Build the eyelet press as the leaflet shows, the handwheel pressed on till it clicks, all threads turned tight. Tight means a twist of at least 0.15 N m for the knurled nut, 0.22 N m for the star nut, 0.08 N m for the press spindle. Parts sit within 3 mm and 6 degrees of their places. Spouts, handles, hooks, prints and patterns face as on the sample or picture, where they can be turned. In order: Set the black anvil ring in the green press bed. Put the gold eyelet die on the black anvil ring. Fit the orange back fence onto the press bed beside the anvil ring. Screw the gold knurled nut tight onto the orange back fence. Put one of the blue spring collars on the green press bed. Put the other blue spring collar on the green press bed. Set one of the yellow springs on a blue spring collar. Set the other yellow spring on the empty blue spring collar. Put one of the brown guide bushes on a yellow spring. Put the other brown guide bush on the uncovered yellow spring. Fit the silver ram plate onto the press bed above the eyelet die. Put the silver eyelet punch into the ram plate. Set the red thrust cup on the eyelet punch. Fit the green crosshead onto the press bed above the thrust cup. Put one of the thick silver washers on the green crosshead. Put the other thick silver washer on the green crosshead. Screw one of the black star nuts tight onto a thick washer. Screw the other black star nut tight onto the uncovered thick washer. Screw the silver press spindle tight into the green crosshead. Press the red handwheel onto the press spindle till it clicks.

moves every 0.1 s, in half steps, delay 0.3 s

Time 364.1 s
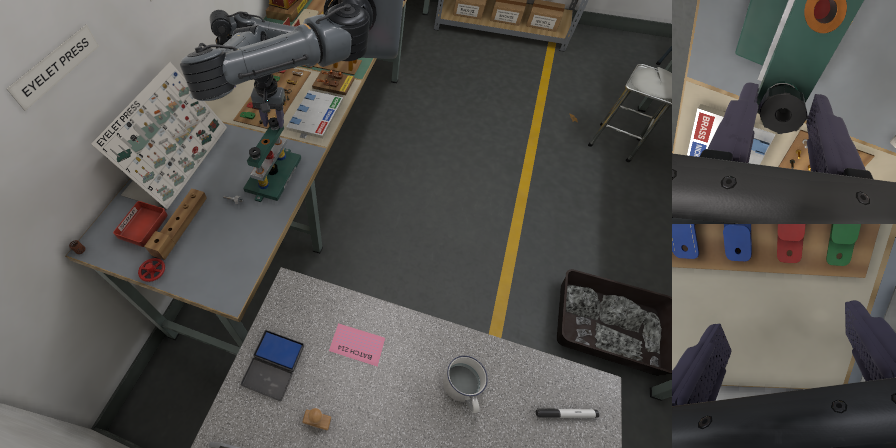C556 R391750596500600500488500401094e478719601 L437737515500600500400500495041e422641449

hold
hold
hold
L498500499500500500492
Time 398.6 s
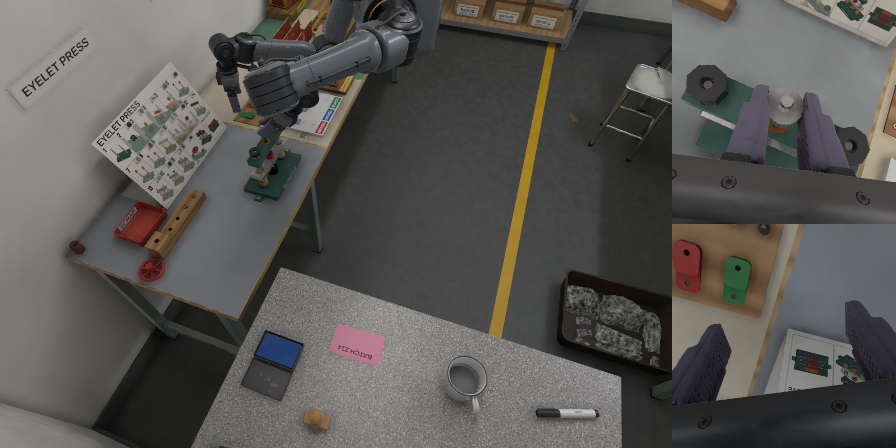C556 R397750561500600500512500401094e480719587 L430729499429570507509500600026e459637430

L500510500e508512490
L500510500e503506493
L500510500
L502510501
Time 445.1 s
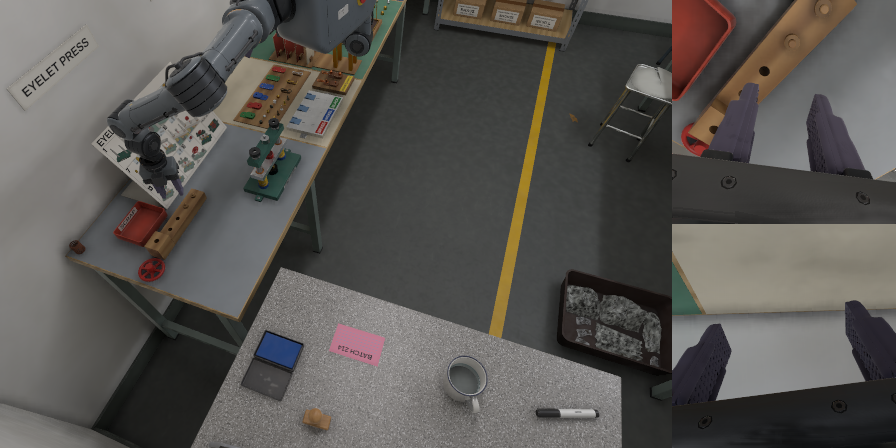C556 R402742632453588510484503401094e511727617 L361749447500600500598499519041e419636432

L466532407e457520515
L466534407
L465534409498502499500
L468530418e428518536
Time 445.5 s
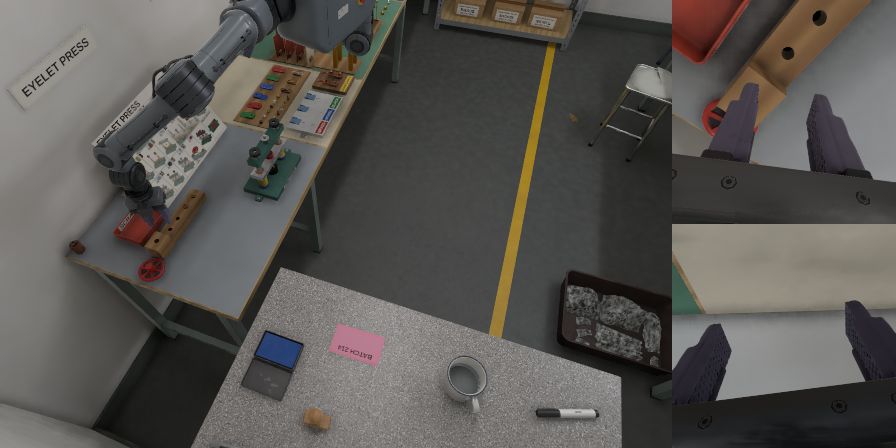C556 R402742632453588510484503401094e511727617 L353756426500600501598500518041e410639435

L473526431499502502500e439520534
L485522451e460522525
L490516470
L494510487
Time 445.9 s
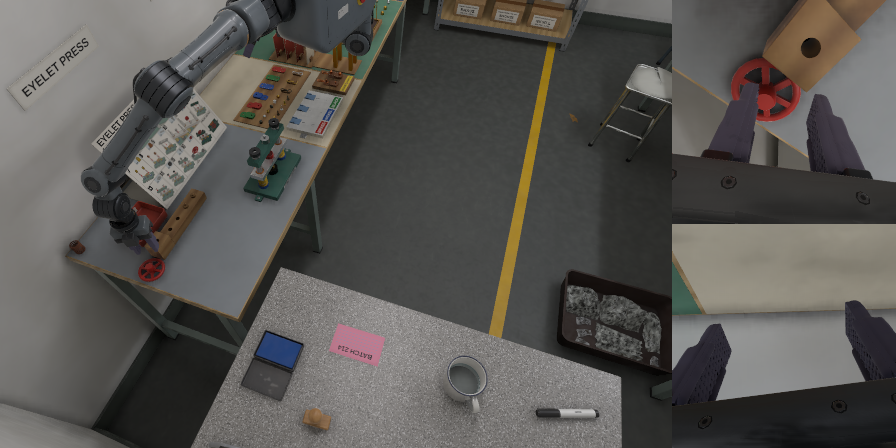C556 R402742632453588510484503401094e511727617 L346763408500600501599500516041e396644442

hold
hold
hold
L498514499
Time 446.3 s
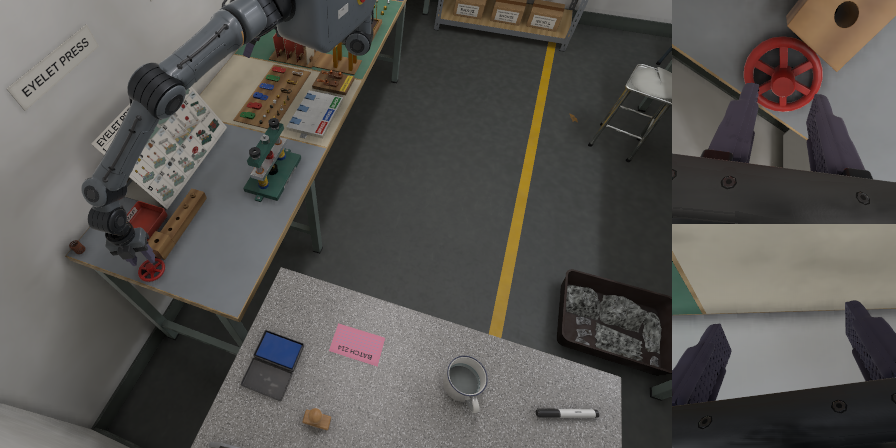C556 R402742632453588510484503401094e511726617 L345765404500600500599500517041e392647444

L498530499
L500544500
L500548500
L500540500
L500528500e497530507
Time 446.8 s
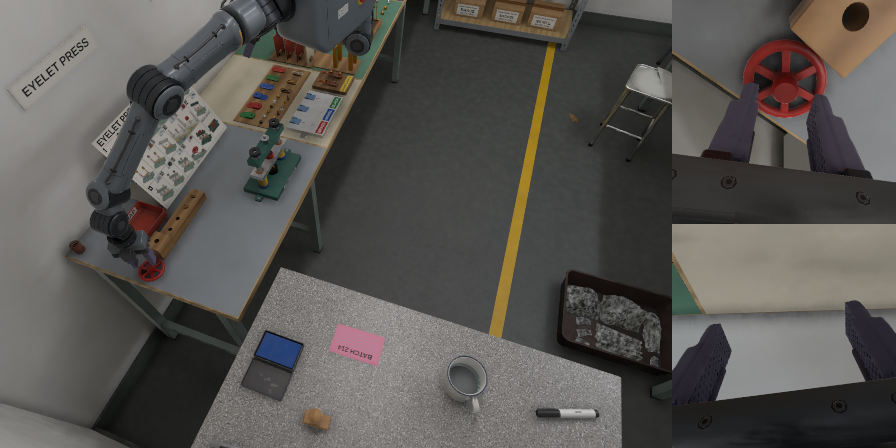C556 R402742632453588510484503401094e511726617 L345771404500600500599500517041e389651447

L501514498
hold
hold
L497500501500502500473
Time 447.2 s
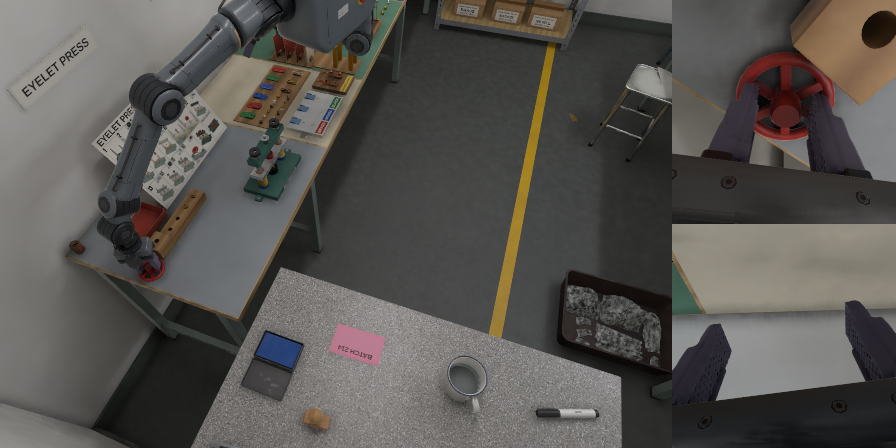C556 R402742632453588510484503401094e511727617 L345778404500600500599500517041e387657450

hold
L500500500
hold
hold
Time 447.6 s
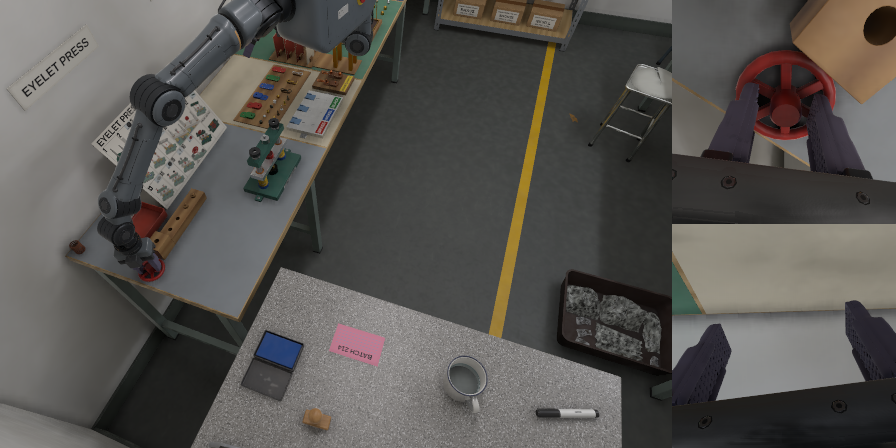C556 R402742632453588510484503401094e511727617 L345778404500600500599500516041e387657450

hold
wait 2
L500480500500500500490
L500458500
L499432497
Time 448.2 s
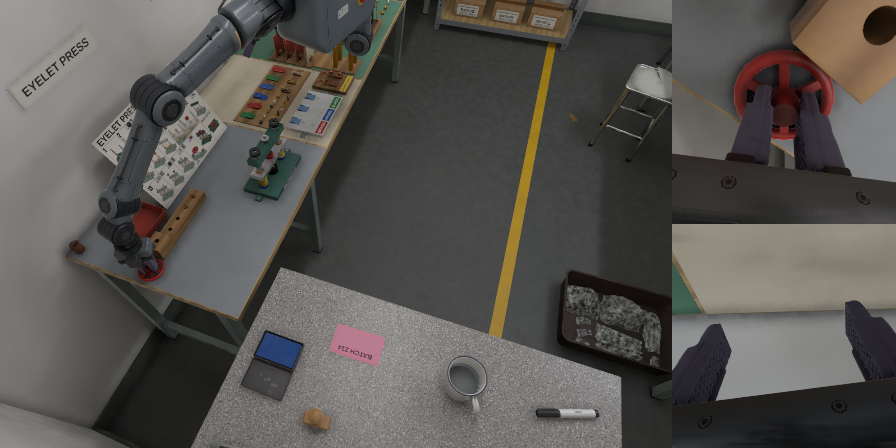C556 R402742632453588510484503401094e511727617 L345778404500600500599500516022e387657450

L500414500
L504418512
L505432526
L507452554
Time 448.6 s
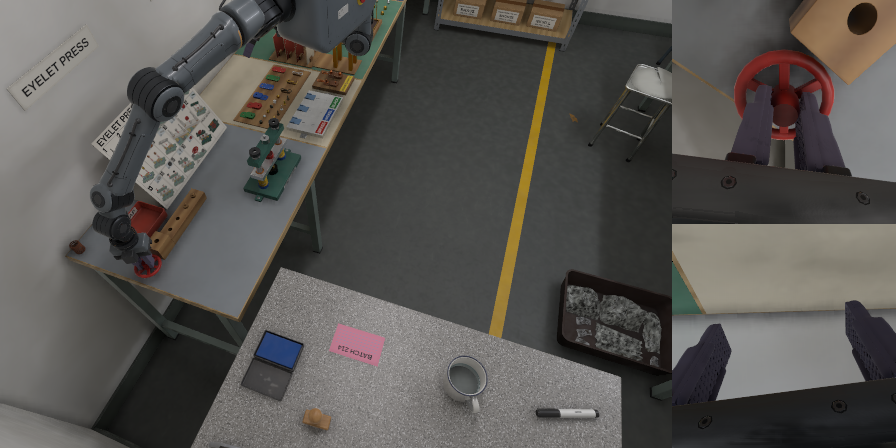C556 R402742632453588510484503401094e511727617 L344767404499600500599501516022e393646444

L507468580
L510474594
L510476599
L510476601
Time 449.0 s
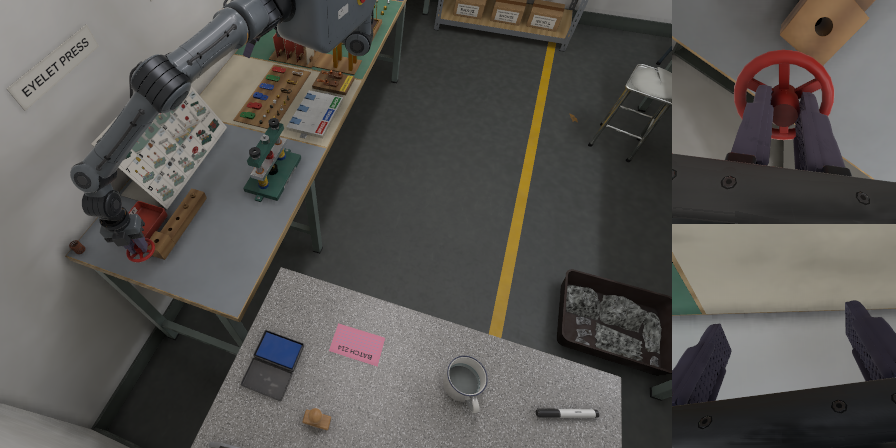C556 R402742632453588510484503401094e511727617 L346753413500600500599500516022e402636439

L510476601e520490493
L512476599e518498492
L512476599
L510476601
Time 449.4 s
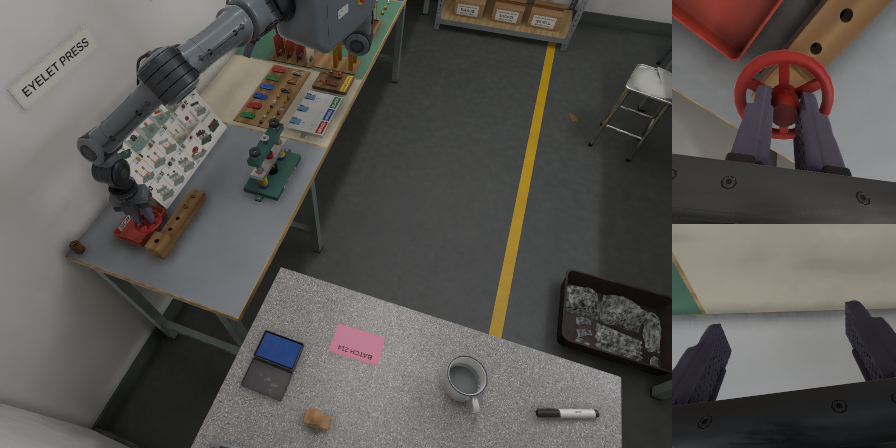C556 R402742632453588510484503401094e511727617 L348747435500600500599500516022e408631436

L510478601
L510476601
L512476601
L512476601
